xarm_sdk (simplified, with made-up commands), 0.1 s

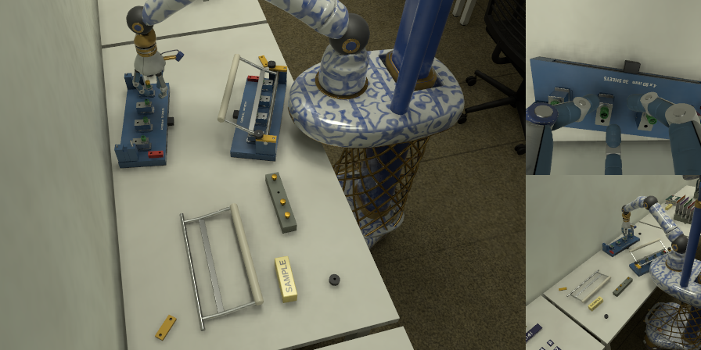R 612 -152 122, 1 0 -100, 51 86 1, 36, tips 0 -26 147, 22 13 147, -22 13 147. Base. Camera 575 1054 1158, -15 -60 -78, -97 25 0
arm.set_servo_cartesian([611.8, -151.7, 122.1, 179.7, 0.4, 149.4])
arm.set_gripper_position(213)
arm.move_thumb(0.0, -26.1, 146.7)
arm.move_index(22.1, 12.5, 146.6)
arm.move_middle(-22.4, 13.1, 146.8)
base.move(0.0, 0.0, 0.0)

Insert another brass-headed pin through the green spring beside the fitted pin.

arm.set_servo_cartesian([595.6, -101.1, 122.9, 179.8, 0.1, 154.4])
arm.set_gripper_position(216)
arm.move_thumb(0.0, -26.5, 146.7)
arm.move_index(22.3, 12.7, 146.6)
arm.move_middle(-22.5, 13.3, 146.8)
base.move(0.0, 0.1, 0.0)
